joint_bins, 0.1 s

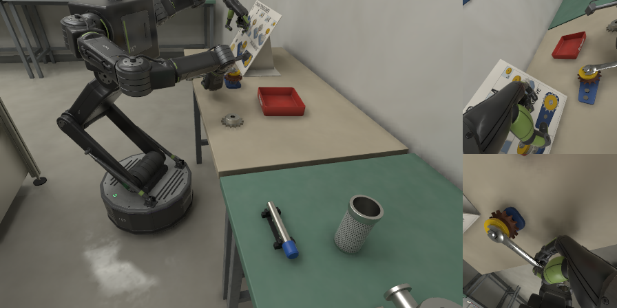R joints 81 27 -83 87 -54 79 -85, 381 37 918, -73 67 -13, 16 -1 -99, 0, tips 15 38 124, 24 54 126, 6 53 125, -10 43 56, -21 42 51. L joints 122 82 -95 124 89 -78 33, 404 316 1026, 0 0 -100, -98 18 0, 32, tips 15 -14 108, 15 -80 109, 6 -44 74, -10 -41 65, -21 -39 59. Torso joints 327. Base. Camera 793 -919 1325, -23 75 -61, 94 33 4

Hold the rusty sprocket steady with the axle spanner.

129 121 128 113 129 141 114 0 128 128 128 128 128 128 128 128 128 128 128 128 128 128 128 128 128 128 128 128 128 128 85 128 128 128 128 128 128 128 128 128 128 128 128 128 128 128 128 128 128 128
